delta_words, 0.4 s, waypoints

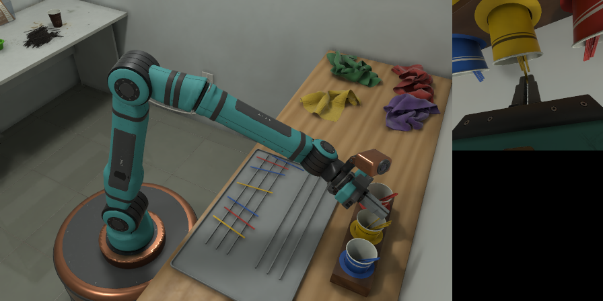R 420 831 672, 72 34 -61, 64 0 77, 5. Camera 977, 0 67 74, 100 0 0

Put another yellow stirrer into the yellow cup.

R down 6 tipaway 0 open 2
